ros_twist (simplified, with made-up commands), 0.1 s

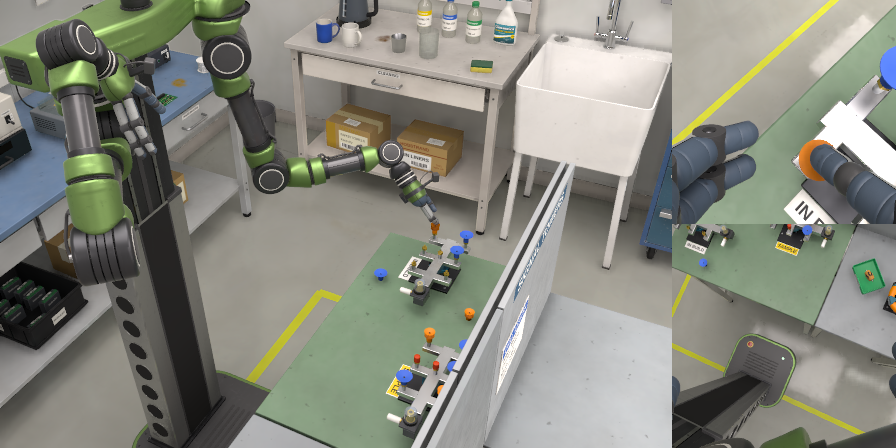R 232 -233 1605, 32 22 -92, 47 -88 -5, 126, tips 0 -75 146, 12 74 147, -12 74 147. L 536 510 993, 37 36 -85, 65 -76 -4, 32, tips 0 25 145, 12 -24 147, -12 -25 147. Base. Camera 1125 -1133 2285, -39 70 -61, 88 47 -3

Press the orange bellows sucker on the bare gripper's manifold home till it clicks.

right_twist: {linear: {x: 0.000, y: 0.000, z: 0.000}, angular: {x: 0.00, y: 0.00, z: 0.00}}
right_gripper: {position: 0.126}
right_thumb: {thumb_x: 0.000, thumb_y: 0.000, thumb_z: 0.000}
right_index: {index_x: 0.000, index_y: 0.000, index_z: 0.000}
right_middle: {middle_x: 0.000, middle_y: 0.000, middle_z: 0.000}
left_twist: {linear: {x: 0.005, y: -0.004, z: -0.026}, angular: {x: 0.00, y: 0.00, z: 0.00}}
left_gripper: {position: 0.033}
left_thumb: {thumb_x: 0.000, thumb_y: 0.000, thumb_z: 0.000}
left_index: {index_x: 0.000, index_y: 0.000, index_z: 0.000}
left_middle: {middle_x: 0.000, middle_y: 0.000, middle_z: 0.000}
cmd_vel: {linear: {x: 0.000, y: 0.000}, angular: {z: 0.00}}
